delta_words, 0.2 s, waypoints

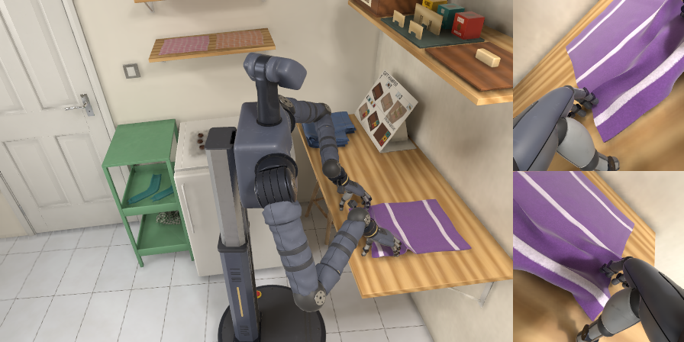R 369 1086 945, -3 100 -1, 99 3 16, 96, tips 15 -7 125, 21 108 123, 4 109 123, -13 100 122, -27 96 106. L 328 1086 1185, -3 100 0, -100 -4 -2, 89, tips 15 2 124, 21 -102 124, 4 -102 123, -12 -93 122, -27 -94 107. Base. Camera 1103, -4 59 81, 100 7 0

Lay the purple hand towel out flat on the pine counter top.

R right 4 down 2 tipaway 0 close 1t500500500i501500500m499501501r500501500l499504498 L right 4 down 2 tipaway 0 close 2t500498500i500500501m499500501r500500500l500499499 B500500500
